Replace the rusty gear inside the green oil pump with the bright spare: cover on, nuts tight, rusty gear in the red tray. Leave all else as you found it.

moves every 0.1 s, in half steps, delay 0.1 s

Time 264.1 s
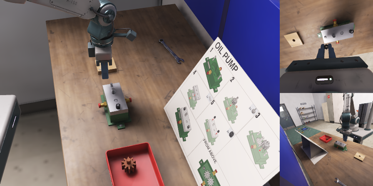C544 R475680459500600500533500405012e419578408

R514508505501426502500e550530453
R508510501500452500500e551534445
R504512499502476499500e536526458
R500508500e519514481
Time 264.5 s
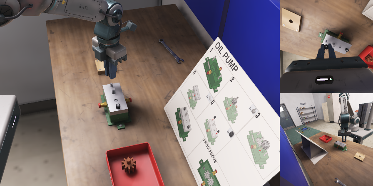C544 R478682460500600500572500431012e428584398

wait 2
R500500500
hold
R500508500
R500518500e518516491
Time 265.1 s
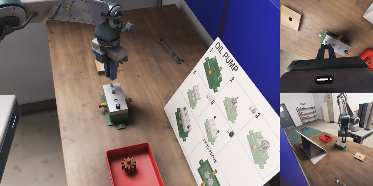C544 R478683460500600500573500431012e429584398

R500528500e526524485
R499530498e526522485
R499526498e520518490
R499522498e518518491
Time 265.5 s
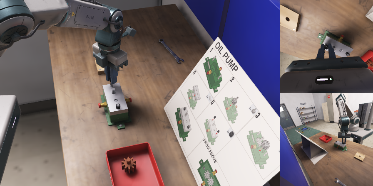C544 R478688460500600500573500431012e434589395

R500518500e515514494
hold
hold
hold
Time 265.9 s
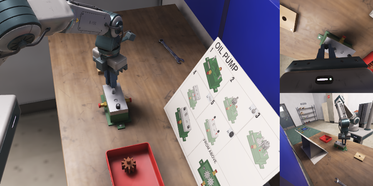C544 R477691460500600500573500431013e436590394

R500500500499548498500
R500500500499598498500
R500500500499622498500
R500500500499622498500
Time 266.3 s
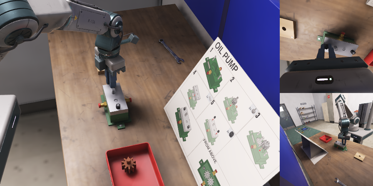C544 R477691460500600500537500407012e433587399

R500500500499624498500
R500500500499624498500
R500500500498624497500
R500500500498624497500
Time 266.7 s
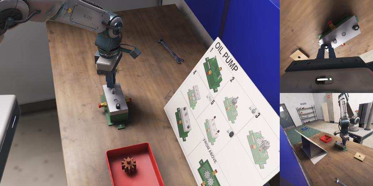C544 R477691460500600500453500412012e428583406

R500500500499624498500
R500500500499624498500
R500500500499624498500
R500500500499624498500
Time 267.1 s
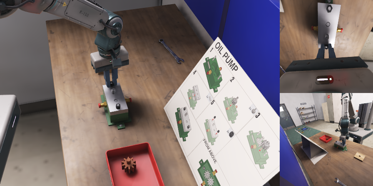C544 R478691460501600500402500480012e423581413

R500500500499624498500
R502500499500624497500
R502500499500622497500
R502500499500624497500
